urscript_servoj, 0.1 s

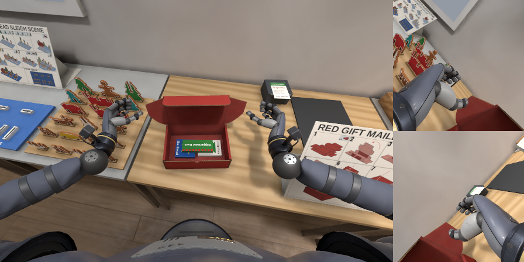R joints 22 61 -63 125 137 61 4, 523 -216 1001, 79 59 -14, 60 -80 0, 55, tips 15 12 124, 21 82 125, 4 82 126, -13 82 122, -27 85 109. L joints 13 63 -51 121 130 44 8, 530 226 1001, 70 -70 -14, -71 -70 -5, 55, tips 15 -12 124, 21 -82 125, 4 -82 126, -12 -82 121, -28 -84 109. Torso joints 749. Base. Head 0 56. Camera 122 0 1448, 57 0 -82, 0 -100 0
servoj([0.3846, 1.0629, -1.1023, 2.1765, 2.3839, 1.0560, 0.0781]) # right
rq_move(108) # right
set_thumb([0.015, 0.012, 0.124]) # right
set_index([0.021, 0.082, 0.125]) # right
set_middle([0.004, 0.082, 0.126]) # right
set_ring([-0.013, 0.082, 0.122]) # right
set_little([-0.027, 0.085, 0.109]) # right
servoj([0.2285, 1.1075, -0.8891, 2.1066, 2.2751, 0.7603, 0.1392]) # left
rq_move(108) # left
set_thumb([0.015, -0.012, 0.124]) # left
set_index([0.021, -0.082, 0.125]) # left
set_middle([0.004, -0.082, 0.126]) # left
set_ring([-0.012, -0.082, 0.121]) # left
set_little([-0.028, -0.084, 0.109]) # left
set_torso([0.749])
set_base([0.000, 0.000, 0.0000])
set_head([0.0001, 0.9687])

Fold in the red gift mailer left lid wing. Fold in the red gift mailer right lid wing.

servoj([0.3842, 1.0630, -1.1025, 2.1773, 2.3835, 1.0565, 0.0780]) # right
rq_move(109) # right
set_thumb([0.015, 0.011, 0.124]) # right
set_index([0.021, 0.082, 0.126]) # right
set_ring([-0.013, 0.083, 0.122]) # right
set_little([-0.028, 0.084, 0.110]) # right
servoj([0.2402, 1.1090, -0.8864, 2.1143, 2.3454, 0.7656, 0.1271]) # left
set_thumb([0.015, -0.011, 0.124]) # left
set_base([0.000, 0.000, -0.0001])
